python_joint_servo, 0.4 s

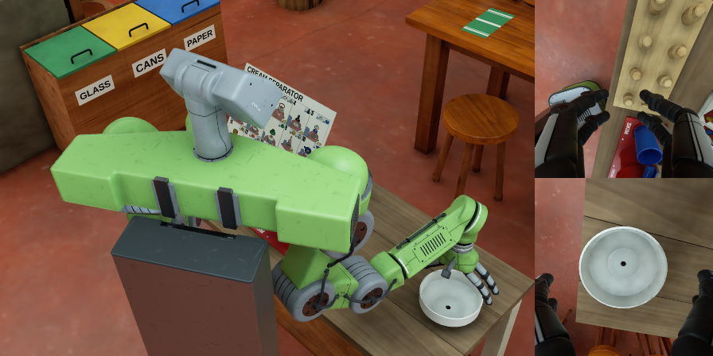R joints 41 -28 72 58 46 -128 -70, 360 -444 850, 0 0 -100, 27 96 0, 126, tips 18 -97 132, 18 100 130, -18 102 129, -18 -101 130. L joints 10 5 43 58 130 135 -78, 542 279 859, 0 0 -100, 95 -31 0, 42, tips 18 29 147, 18 -29 147, -18 -29 146, -18 29 147. Torso joints 729. Base. Camera -713 -381 2174, 69 27 -68, 30 -95 -7
right.servo_j([0.724, -0.486, 1.261, 1.011, 0.798, -2.236, -1.220])
right.gripper.move(0.126)
right.move_thumb(0.018, -0.097, 0.132)
right.move_index(0.018, 0.100, 0.130)
right.move_middle(-0.018, 0.102, 0.129)
right.move_ring(-0.018, -0.101, 0.130)
left.servo_j([0.178, 0.089, 0.753, 1.007, 2.271, 2.348, -1.366])
left.gripper.move(0.042)
left.move_thumb(0.018, 0.029, 0.147)
left.move_index(0.018, -0.029, 0.147)
left.move_middle(-0.018, -0.029, 0.146)
left.move_ring(-0.018, 0.029, 0.147)
torso.move(0.729)
base.move(0.000, 0.000, 0.000)

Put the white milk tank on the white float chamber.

right.servo_j([0.723, -0.475, 1.227, 1.012, 0.775, -2.199, -1.242])
right.move_thumb(0.018, -0.094, 0.133)
right.move_index(0.018, 0.094, 0.133)
right.move_middle(-0.018, 0.094, 0.134)
right.move_ring(-0.018, -0.094, 0.134)
left.move_index(0.018, -0.030, 0.147)
left.move_middle(-0.018, -0.029, 0.147)
